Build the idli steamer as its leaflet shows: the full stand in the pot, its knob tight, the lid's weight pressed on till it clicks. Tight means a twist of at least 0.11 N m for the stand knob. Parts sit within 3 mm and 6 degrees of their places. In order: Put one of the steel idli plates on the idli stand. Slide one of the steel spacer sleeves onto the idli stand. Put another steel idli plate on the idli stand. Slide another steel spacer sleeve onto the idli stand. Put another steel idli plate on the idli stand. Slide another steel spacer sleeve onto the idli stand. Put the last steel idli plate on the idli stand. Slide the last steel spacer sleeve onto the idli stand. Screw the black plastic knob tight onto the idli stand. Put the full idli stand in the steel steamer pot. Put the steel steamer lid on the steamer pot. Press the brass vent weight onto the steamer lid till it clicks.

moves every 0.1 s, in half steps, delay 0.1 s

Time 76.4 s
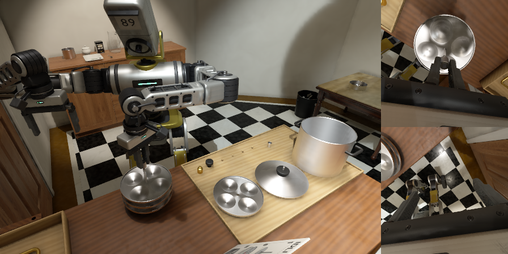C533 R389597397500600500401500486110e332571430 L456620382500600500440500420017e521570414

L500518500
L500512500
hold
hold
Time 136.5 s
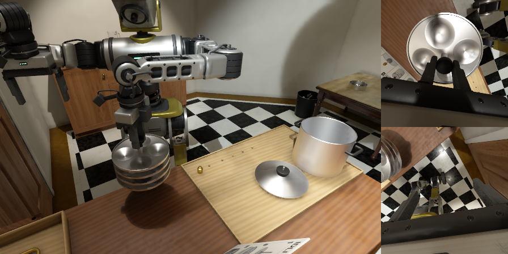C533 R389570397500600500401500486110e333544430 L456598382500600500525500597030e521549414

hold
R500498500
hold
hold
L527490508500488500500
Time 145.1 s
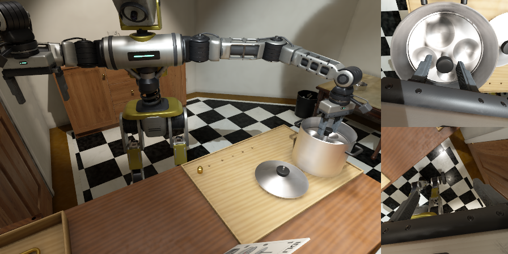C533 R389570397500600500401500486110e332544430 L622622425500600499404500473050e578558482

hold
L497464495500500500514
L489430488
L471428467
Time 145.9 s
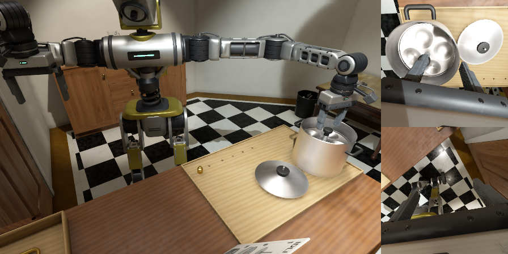C533 R389570397500600500401500486110e332544430 L611607412500600499404500473064e578556478

L412506451e497498481
L405508465500500500500
L402514476
L413538486
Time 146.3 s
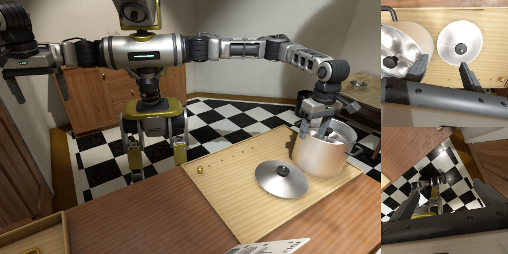C533 R389570397500600500401500486110e332544430 L591609403501600500404501473064e577555474

L430562492
L452584496
L472592497
L487582499
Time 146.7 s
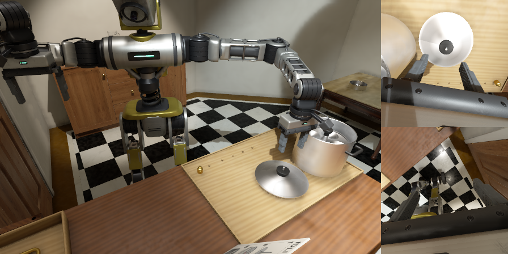C533 R389570397500600500401500486110e332544430 L578623401501600500404500473064e577558473

L497562499
L500534500
hold
L500500500500500500500
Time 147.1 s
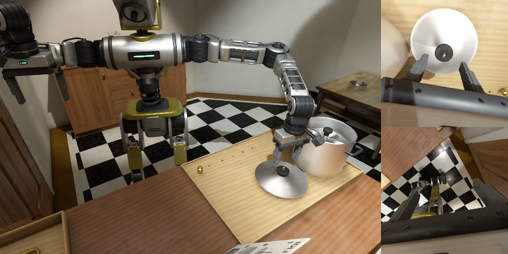C533 R389570397500600500401500486110e332544430 L577634401500600500404500473064e577561471

hold
L502502499
L502522499
L501544502
L501552502
L503548501
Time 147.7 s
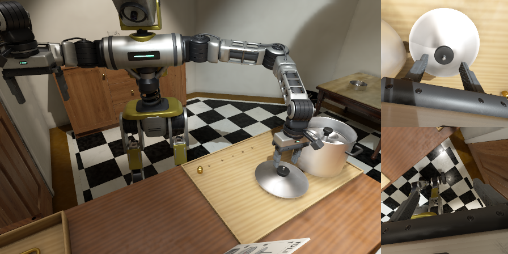C533 R389570397500600500401500486110e332544430 L577639401500600500404500473064e576562469

L500538500e497504488
L500526500
L502512499
hold
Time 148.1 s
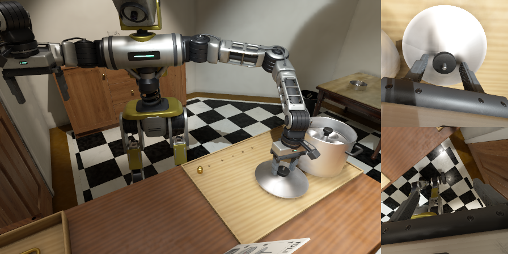C533 R389570397500600500401500486110e332544430 L578647401500600500404500473064e576564467

hold
L500500500500500500460
L500500500500500500460
L500500500500500500460
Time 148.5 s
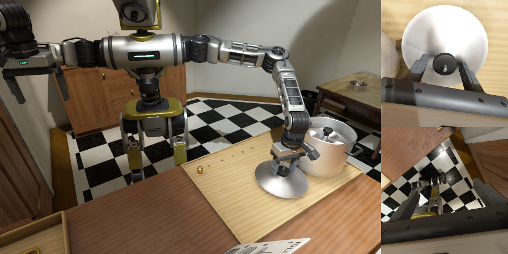C533 R389570397500600500401500486110e332544430 L578648401500600500404500473059e576564467

L500500500500500500490
L500498500500500500490
L500486500500500500490
L497470499
L484444491
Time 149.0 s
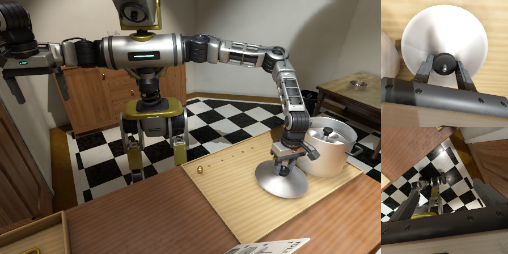C533 R389570397500600500401500486110e332544430 L578647401500600500404500473045e576564467

L474422486
L474404486
L482396491
L491390494
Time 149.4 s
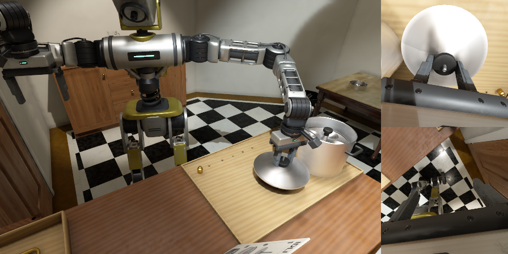C533 R389570397500600500401500486110e332544430 L573632398500600500404500473045e576560469

L503390501
L522398514
L542410527
L566430540
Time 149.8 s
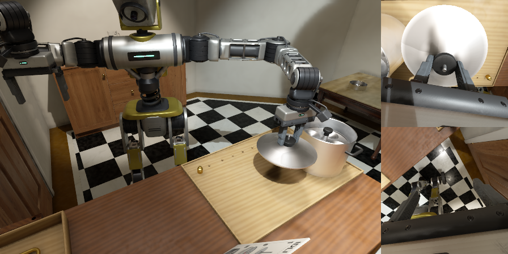C533 R389570397500600500401500486110e332544430 L574609399500600500404500473045e577556471

L581452549
L590474555
L593486556
L594498558
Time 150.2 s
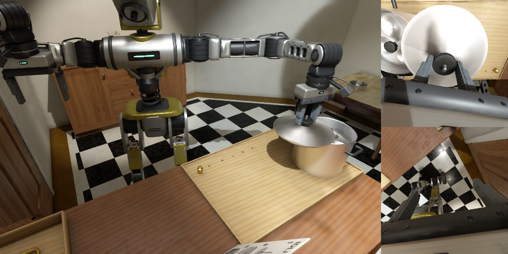C533 R389570397500600500401500486110e332544430 L590598409500600500404500473045e578555479

L590506555
L569518543
L544528526
L521522513
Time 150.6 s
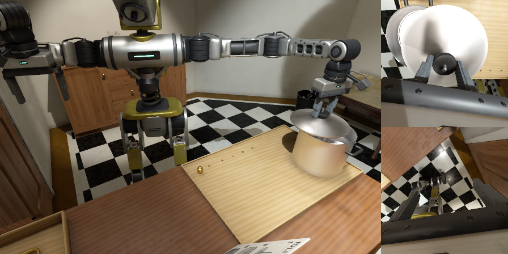C533 R390570397500600500401500486110e332544430 L609600420499600500404499473045e578556485

hold
L500498500
hold
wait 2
L499498498
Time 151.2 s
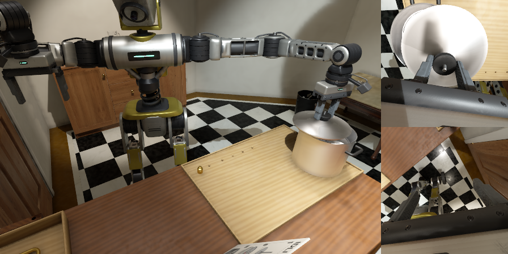C533 R389570397500600500401500486110e332544430 L611603422500600500404500473045e578556486

hold
L499498498
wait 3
L515498504
L530500509
L538500510
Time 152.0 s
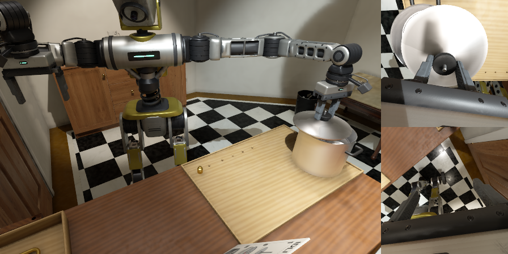C533 R389570397500600500401500486110e332544430 L612602422500600500404500473045e578556485

L539502512
L533504509
L523508506e498494489
L512514504e498496494
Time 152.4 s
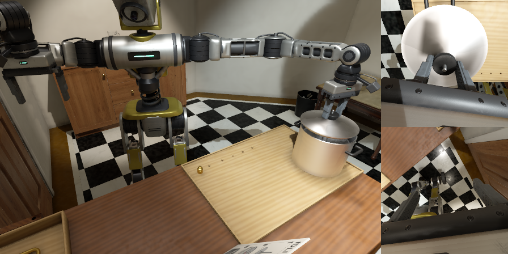C533 R389570397500600500401500486110e332544430 L620603424500600500404500473045e578556483

L506518501e499500498
L501518502e500504500
L500514500e500502500
L498514501
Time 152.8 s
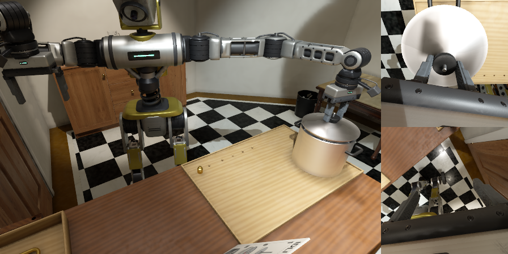C533 R389570397500600500401500486110e332544430 L622607425500600500404500473045e578556482

L498514501
L500510500
hold
hold
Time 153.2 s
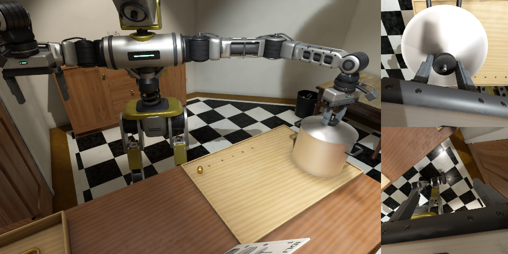C533 R389570397500600500401500486110e332544430 L622610425500600500404500473045e578556482

L500500500500500500519
hold
hold
hold
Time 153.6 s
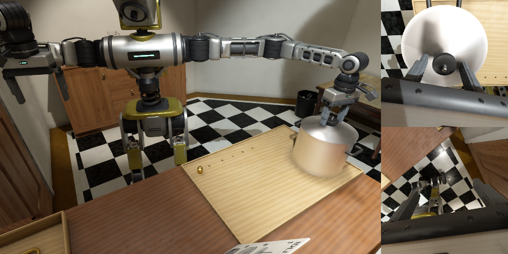C533 R389570397500600500401500486110e332544430 L622610425500600500404500473064e578556482

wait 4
L501502502
hold
hold
hold
L487470523
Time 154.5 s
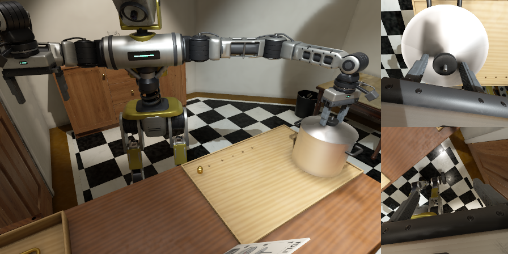C533 R389570397500600500401500486110e332544430 L622610425500600500404500473064e578556482

L468444546
L439450546
L410478527500500500472
L394506506
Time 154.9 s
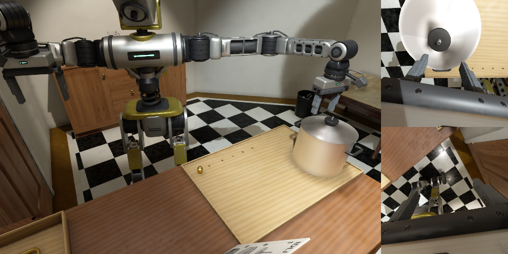C533 R389570397500600500401500486110e332544430 L615602432500600499404500473064e578556493

L392524493501500502500e494508531
L393536485e497508514
L395540479e499504503
L393542477e502498492
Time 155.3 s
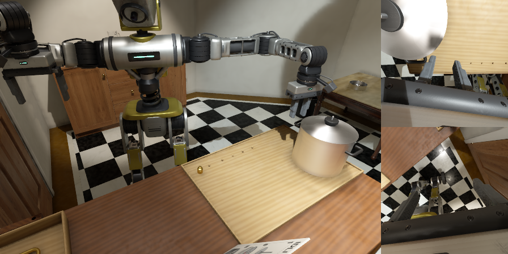C533 R389570397500600500401500486110e333544430 L590607431501600500404501473036e577558501

L393544477e503498483
L396544478
L398542477
L398542477
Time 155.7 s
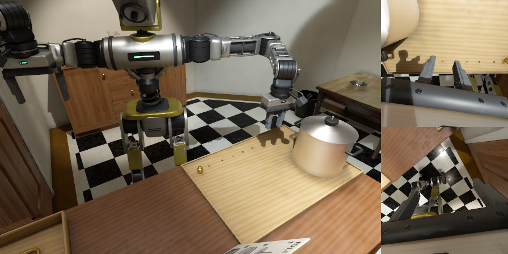C533 R389570397500600500401500486110e333544430 L568616426501600500404501473036e577558498

L396542478
L396542478e505500432
L399542479e501498422
L399542479e495502414
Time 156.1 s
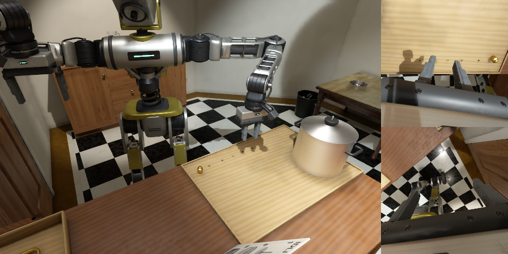C533 R389570397500600500401500486110e332544430 L546625421501600500404501473036e578558486

L399542479
L398540477
L397540480
L399542479
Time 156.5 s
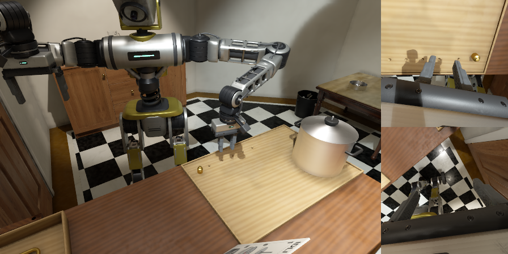C533 R389570397500600500401500486110e332544430 L527633417500600500404500473036e576560466

L402540479e452526402
L416534482e453520419
L437526485
L466514492
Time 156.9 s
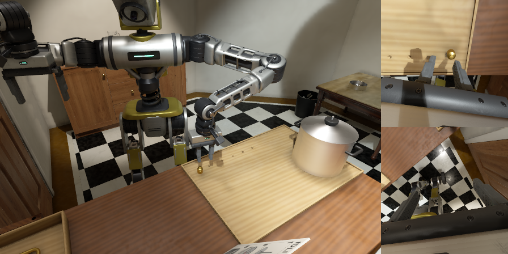C533 R389570397500600500401500486110e332544430 L505642412501600500404501473036e566565446

L489504498
hold
hold
L501520502
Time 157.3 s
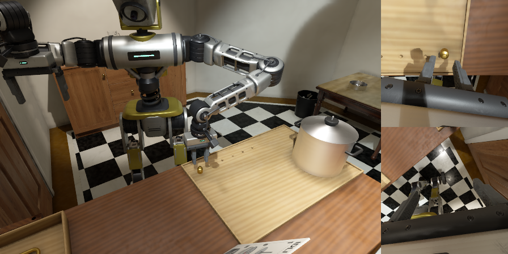C533 R389570397500600500401500486110e332544430 L502643411500600500404500473036e564567442

L501540502
L501544502
L500538500
L500530500
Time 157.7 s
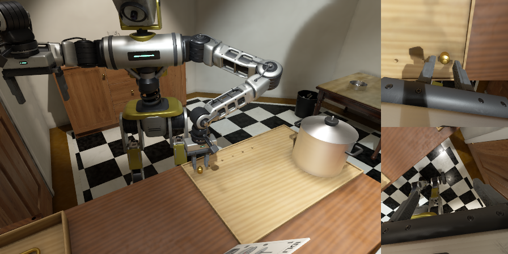C533 R389570397500600500401500486110e332544430 L502651412500600500404500473036e563570442

L500522500
hold
hold
L500500500
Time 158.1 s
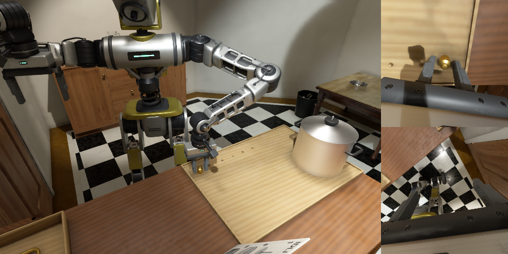C533 R389570397500600500401500486110e332544430 L502655412500600500404500473036e562573441

L500500500500500500464
hold
hold
hold
L500492500
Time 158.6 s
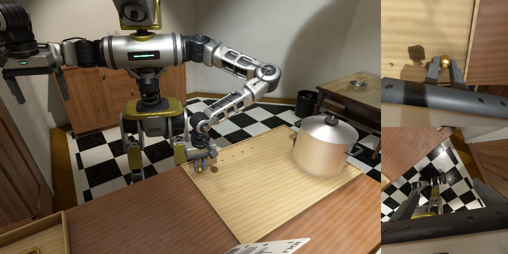C533 R389570397500600500401500486110e332544430 L502655412500600500404500473021e562573441

L500480500
L512462499
L528442503
L554436505
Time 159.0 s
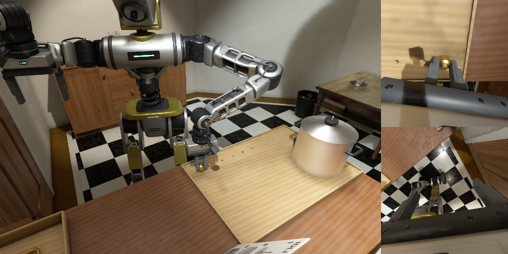C533 R389570397500600500401500486110e332544430 L504649412500600500404500473021e563571443

L578440508e544456566
L593448510
L599454511
L602456511
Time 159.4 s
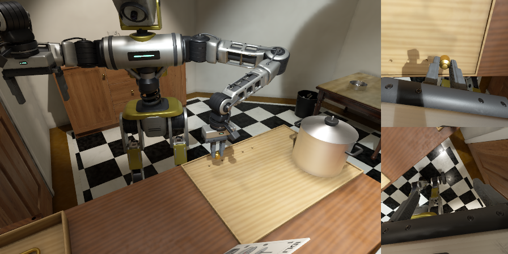C533 R389570397500600500401500486110e332544430 L518638413500600500404500473021e572562457

L602458511
L602460511
L602460511
L602458511
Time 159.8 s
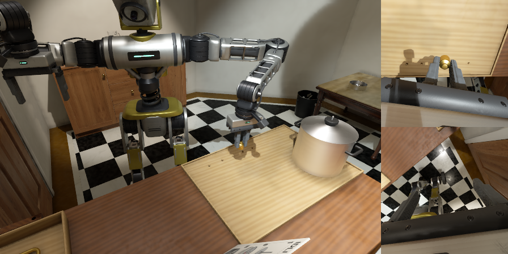C533 R389570397500600500401500486110e332544430 L543627416500600500404500473021e578559476

L600458510
L602460509
L603460510
L602460511
